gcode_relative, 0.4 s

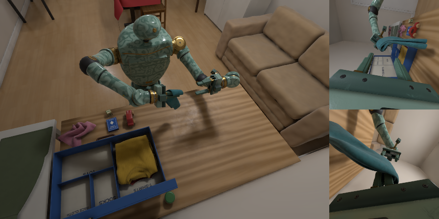R 608 58 1062, 0 98 -18, -55 15 82, 4. L 604 185 1062, 1 -100 -5, 12 5 -99, 59. Base. Camera 1056 -176 1677, -51 19 -84, 30 95 4

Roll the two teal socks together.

T1 G91 G1 X-0.3 Y0.1 Z-0.5 A0.7 B12.5 C-1.6 S0.0
T2 G91 G1 X-0.5 Y-6.4 Z0.1 A-0.4 B-14.0 C-0.1 S59.1
